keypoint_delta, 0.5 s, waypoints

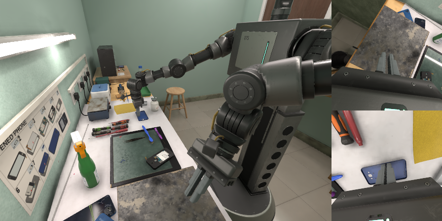R -188 508 886, 2 100 1, -35 0 94, 4. L 63 346 220, -47 82 -32, -56 0 83, 8. Camera 521, 0 48 88, 100 0 0

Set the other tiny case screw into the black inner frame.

R500500501499500503502500495 L500500500497501504502501497
